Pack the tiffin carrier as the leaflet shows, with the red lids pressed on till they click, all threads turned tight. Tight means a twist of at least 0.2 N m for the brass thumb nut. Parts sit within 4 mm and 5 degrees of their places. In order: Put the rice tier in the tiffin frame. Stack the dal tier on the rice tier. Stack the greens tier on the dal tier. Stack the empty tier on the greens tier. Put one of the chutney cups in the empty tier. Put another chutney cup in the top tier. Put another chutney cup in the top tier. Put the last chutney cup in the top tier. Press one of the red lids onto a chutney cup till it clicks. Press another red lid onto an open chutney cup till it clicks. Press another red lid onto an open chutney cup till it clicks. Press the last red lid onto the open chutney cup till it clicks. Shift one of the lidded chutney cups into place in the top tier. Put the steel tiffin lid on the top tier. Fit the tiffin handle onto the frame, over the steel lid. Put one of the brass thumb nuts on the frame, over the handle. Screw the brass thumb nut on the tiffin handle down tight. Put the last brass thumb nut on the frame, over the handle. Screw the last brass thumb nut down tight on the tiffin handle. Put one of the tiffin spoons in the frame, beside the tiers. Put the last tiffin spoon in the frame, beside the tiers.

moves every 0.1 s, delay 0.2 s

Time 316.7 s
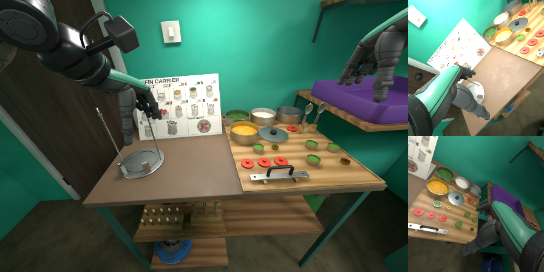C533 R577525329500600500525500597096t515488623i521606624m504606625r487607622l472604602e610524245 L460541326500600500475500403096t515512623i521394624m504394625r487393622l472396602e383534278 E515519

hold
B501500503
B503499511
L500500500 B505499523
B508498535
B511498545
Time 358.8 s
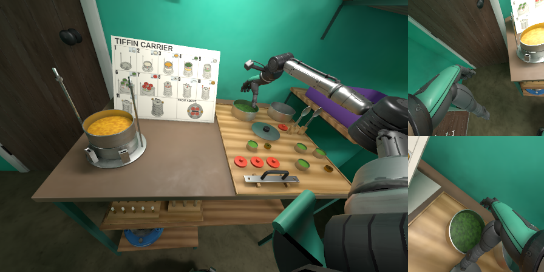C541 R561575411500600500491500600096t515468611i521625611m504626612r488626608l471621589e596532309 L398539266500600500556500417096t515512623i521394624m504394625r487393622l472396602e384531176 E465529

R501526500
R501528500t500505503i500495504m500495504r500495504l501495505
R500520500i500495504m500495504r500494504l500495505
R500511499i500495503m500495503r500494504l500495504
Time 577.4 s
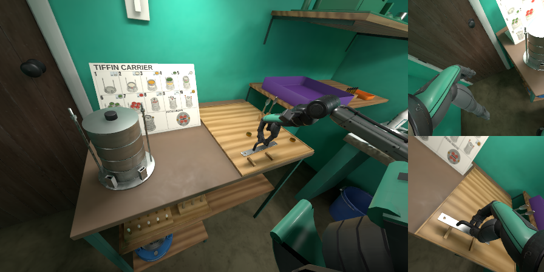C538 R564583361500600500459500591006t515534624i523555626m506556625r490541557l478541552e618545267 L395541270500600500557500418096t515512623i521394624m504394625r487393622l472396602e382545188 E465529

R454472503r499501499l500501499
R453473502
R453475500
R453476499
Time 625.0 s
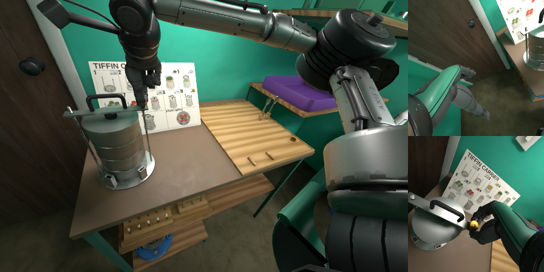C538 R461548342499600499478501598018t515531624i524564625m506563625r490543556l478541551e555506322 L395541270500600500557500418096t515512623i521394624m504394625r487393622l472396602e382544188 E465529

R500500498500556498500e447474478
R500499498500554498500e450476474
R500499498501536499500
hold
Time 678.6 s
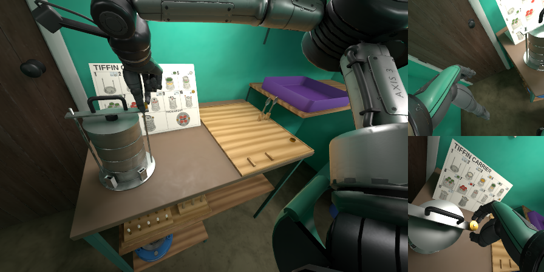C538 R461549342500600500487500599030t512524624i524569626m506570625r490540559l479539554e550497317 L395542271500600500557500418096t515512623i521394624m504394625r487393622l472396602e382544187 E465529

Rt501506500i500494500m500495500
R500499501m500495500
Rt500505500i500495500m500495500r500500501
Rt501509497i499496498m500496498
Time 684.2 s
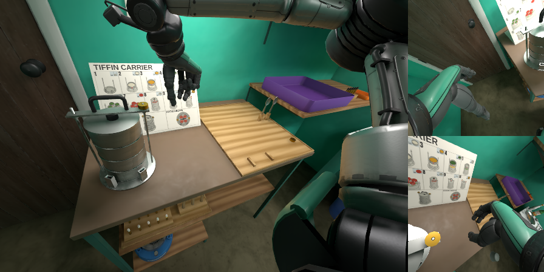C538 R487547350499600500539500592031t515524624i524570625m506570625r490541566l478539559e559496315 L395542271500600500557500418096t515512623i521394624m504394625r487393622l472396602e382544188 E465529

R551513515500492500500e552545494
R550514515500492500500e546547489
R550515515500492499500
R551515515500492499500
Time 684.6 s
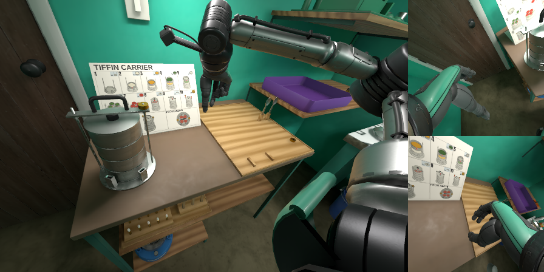C538 R509553356499600500527500596031t515524624i524570625m506570625r490541566l478539559e583513314 L395541271500600500557500418096t515512623i521394624m504394625r487393622l472396602e382544188 E465529

R550515515500492500500
R550515515500492500500
R550516515500492500500
R550516515501492500500
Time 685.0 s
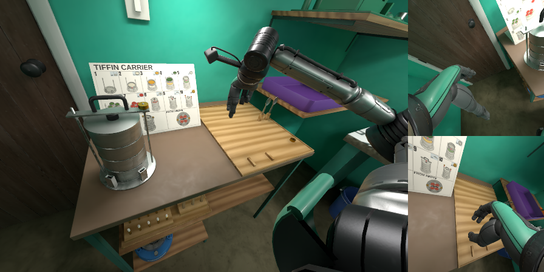C538 R530560363499600499515501599031t515524624i524570625m506570625r490541566l478539559e600533305 L395541271500600500557500418096t515512623i521394624m504394625r487393622l472396602e382544188 E465529

R550515515501491500500
R550515514501491499500
R550516514500492499500
R549516515500492500500e506518478
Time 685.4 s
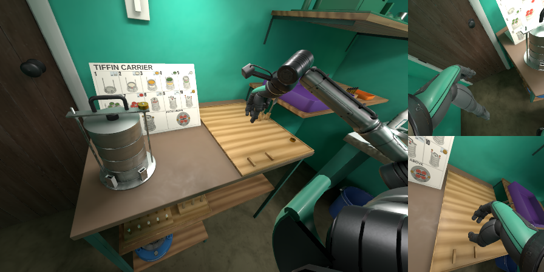C538 R552567370499600500502500600031t515524624i524570625m506570625r490541566l478539559e609548291 L395541271500600500557500418096t515512623i521394624m504394625r487393622l472396602e382544188 E465529

R549517515501492500500e503517482
R550517515501492500500e502513486
R550517515500492500500e501508491
R550517515500491499500e500505495
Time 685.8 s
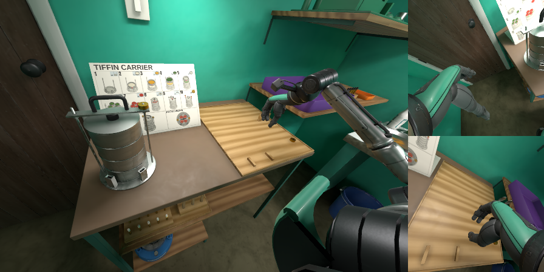C538 R576575377499600500488500599031t515524624i524570625m506570625r490541566l478539559e612557281 L395541270500600500557500418096t515512623i521394624m504394625r487393622l472396602e382544188 E465529

R549517515501491499500e499503500
R549518514501492500500
R549518514501492500500
R549518515501492499500
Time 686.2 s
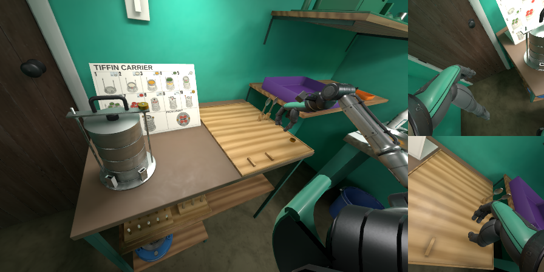C538 R595582383499600499477500597031t515524624i524570625m506570625r490541566l478539559e612558280 L395542271500600500557500418096t515512623i521394624m504394625r487393622l472396602e382544188 E465529

R547520514501492499500
R544521514500492499500
R535520511500493499500
R524518507501496499500
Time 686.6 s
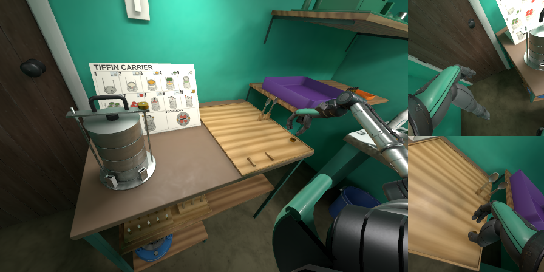C538 R616590388499600500465500594031t515524624i524570625m506570625r490541566l478539559e611555285 L395541271500600500557500418096t515512623i521394624m504394625r487393622l472396602e382544188 E465529

R513513503501498500500e498489508
R505507501
R501503500500500499500
hold
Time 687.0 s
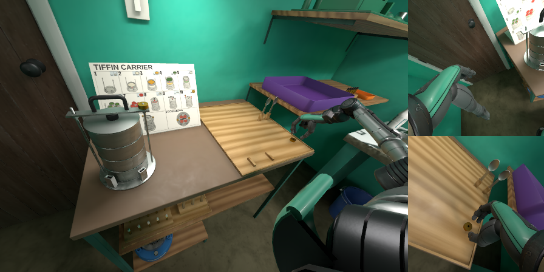C538 R625597391499600500460500591031t515524624i524570625m506570625r490541566l478539559e608549292 L395541270500600500557500418096t515512623i521394624m504394625r487393622l472396602e382544188 E465529

hold
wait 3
R500499499
hold
hold
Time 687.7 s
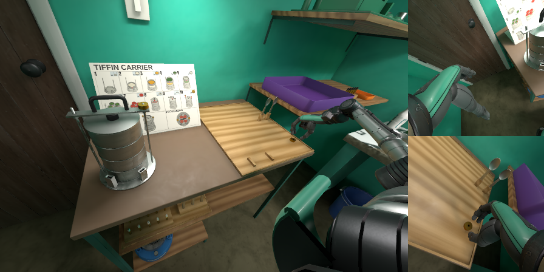C538 R625598391500600500460500592031t515524624i524570625m506570625r490541566l478539559e608549292 L395541271500600500557500418096t515512623i521394624m504394625r487393622l472396602e382544188 E465529

R497507501t500497500i500503500m501502500
R495515503
R497516502
R499513501
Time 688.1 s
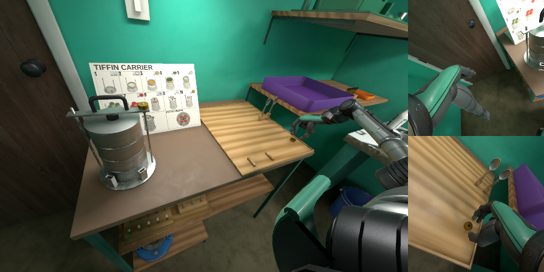C538 R624600392500600500460500592033t515523624i524571625m506571625r490541566l478539559e608549292 L395541271500600500557500418096t515512623i521394624m504394625r487393622l472396602e382544188 E465529

R500509500
R500504500
hold
hold
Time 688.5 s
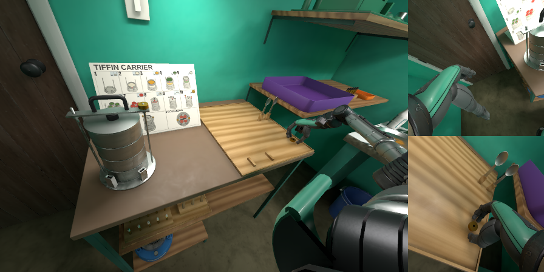C538 R623605392500600500460500591036t515521624i524572625m507572625r490541566l478539559e608549293 L395541271500600500557500418096t515512623i521394624m504394625r487393622l472396602e382544188 E465529

hold
Rt500505500i500496500m500496500
hold
Ri500496500m500496500
Rt500504500i500496500m500496500
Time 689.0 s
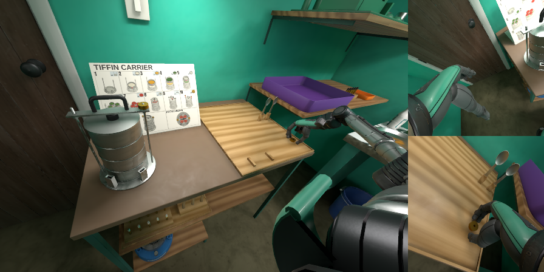C538 R623605392500600500460500592032t515523624i524571625m507570625r490541566l478539559e608550293 L395541271500600500557500418096t515512623i521394624m504394625r487393622l472396602e382544188 E465529

Rt500503500i500496500m500496500
Rt500503500i500496500m500496500
Rt500503500i500496500m500496500
Rt500499500i500496500m500501500
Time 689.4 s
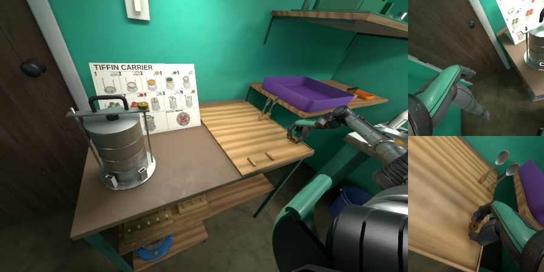C538 R623605392500600500460500592023t515528624i524566625m507566625r490541566l478539559e608550293 L395541271500600500557500418096t515512623i521394624m504394625r487393622l472396602e382544188 E465529

Rt500501500i499500500m499500500
Rt501506498i499499499m500498499l501500499
Rt501513497i499497499m500494498r500500497l501500497
Rt501508498i500497499m500496499
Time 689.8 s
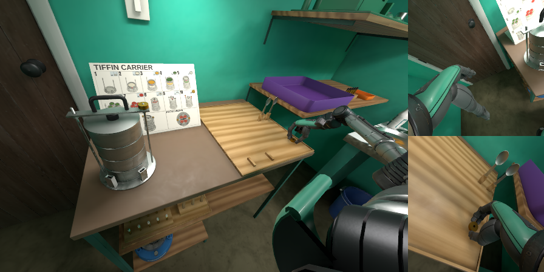C538 R623605392500600500460500592023t515527624i523564625m506565625r490541566l478539559e608550293 L395541271500600500557500418096t515512623i521394624m504394625r487393622l472396602e382544188 E465529

R499495499t500508498i500496499r500500497
R497487499i500495498m499495498r500500497l501500498
R488481497500497500500t500509498l501500498
R474477492500495500500t501509498i499495499r500500497l500500498
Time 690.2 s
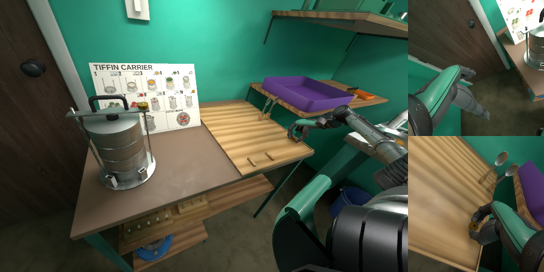C538 R623604392500600500460500592020t515529624i524564625m506564625r490540563l479539557e608550292 L395541271500600500557500418096t515512623i521394624m504394625r487393622l472396602e382544188 E465529

R464475488500493500500t501510498r500500497l500500498
R457474486500492500500t501511497i499495499m500495498l500500498
R454475486499492501500t501512497i499494498m500494498r500501497l500501498e503508488
R453476486499492501500t501513496i499493498l500501498
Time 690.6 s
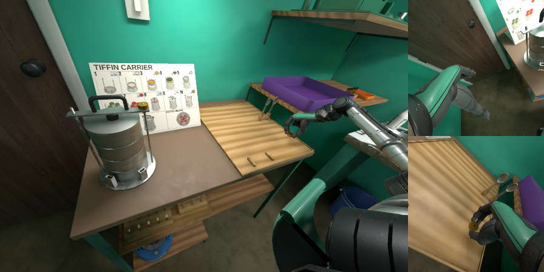C538 R611594388501600500453500588020t515529624i523564625m506564625r490540559l479540554e611551287 L395541271500600500557500418096t515512623i521394624m504394625r487393622l472396602e382544188 E465529

R452477486500491501500
R452478485500491500500r500501499l500501499
R452477485499491501500l500501499
R452478485499491501500e499499503
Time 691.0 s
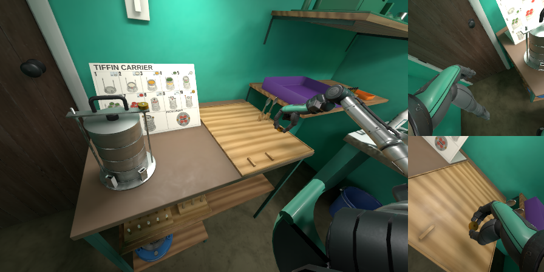C538 R591584382501600501442500582019t515530624i523564625m506564625r490541557l478541552e612553283 L395542271500600500557500418096t515512623i521394624m504394625r487393622l472396602e382544188 E465529

R452479486500491501500t501512497r499501499e498499506
R452479486500492501500e498496507
R452479485499492500500e497491511
R452478485499492500500e496490513
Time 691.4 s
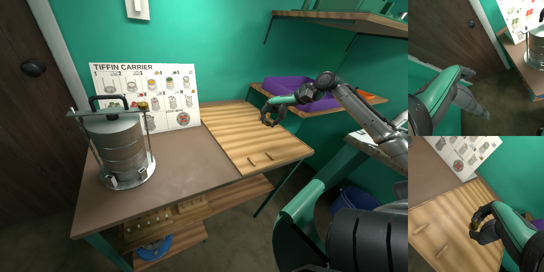C538 R570574376500600501432500573019t515530624i523564625m506564625r490542556l478542551e612552283 L395541270500600500557500418096t515512623i521394624m504394625r487393622l472396602e382544188 E465529

R452479485500491501500e495491514
R452480485500491501500
R452481485499492500500
R452480486499492500500
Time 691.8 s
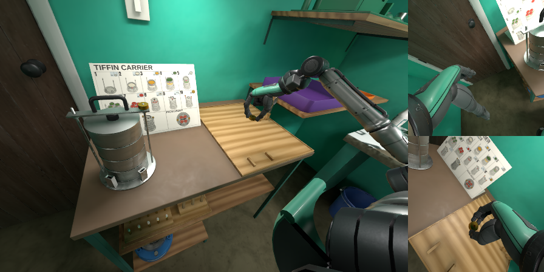C538 R549565370500600500423500564019t515530624i523564625m506564625r490542556l478542551e610548289 L395542271500600500557500418096t515512623i521394624m504394625r487393622l472396602e382544188 E465529

R452480485500492501500
R452481485500492501500
R452481485500491501500
R452481485500491500500
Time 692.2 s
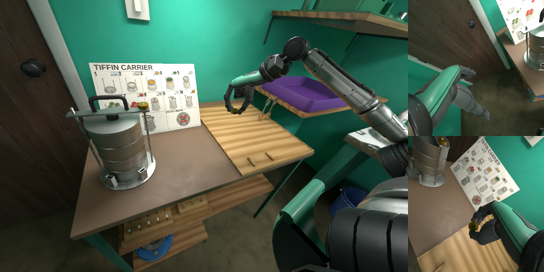C538 R529557363500600500416500555019t515530624i523564625m506564625r490542556l478542551e607541297 L395542271500600500557500418096t515512623i521394624m504394625r487393622l472396602e382544188 E465529

R452482485500492500500
R451482485500492501500
R451482486500492501500e475472518
R452483486500492500500
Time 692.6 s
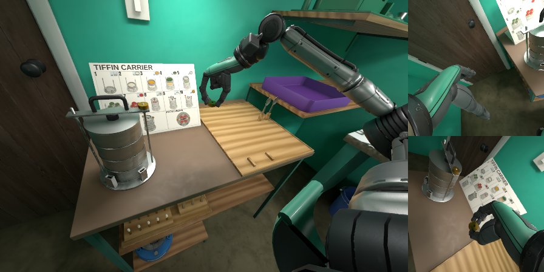C538 R507549357501600500410501544019t515530624i523564625m506564625r490542556l478542551e599531306 L395542271500600500557500418096t515512623i521394624m504394625r487393622l472396602e382544188 E465529

R452482485500492501500
R451485484500492501500
R451485485500492501500
R451485485500492500500e461478512
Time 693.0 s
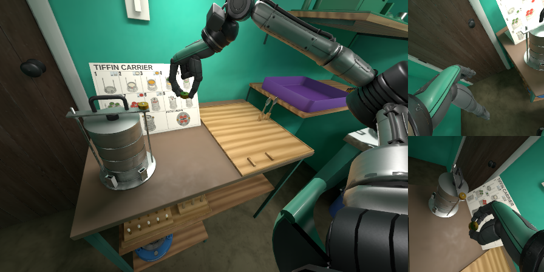C538 R486541350500600500405500532019t515530624i523564625m506564625r490542556l478542551e586519315 L395541271500600500557500418096t515512623i521394624m504394625r487393622l472396602e382544188 E465529

R450485485500492500500e459478509
R450486485500492501500e458481507
R450488485500491501500e456486506
R450489485500491501500e455488503
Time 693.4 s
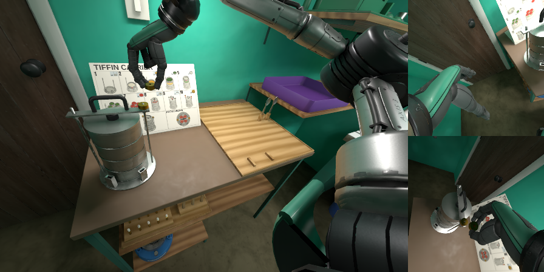C538 R465535344501600500402501520019t515530624i523564625m506564625r490542556l478542551e569510320 L395541271500600500557500418096t515512623i521394624m504394625r487393622l472396602e382544188 E465529

R450492484500492501500
R449493484500492501500
R450498485501492501500t500512497m500494498r500501500
R453506485501493501500e456500495
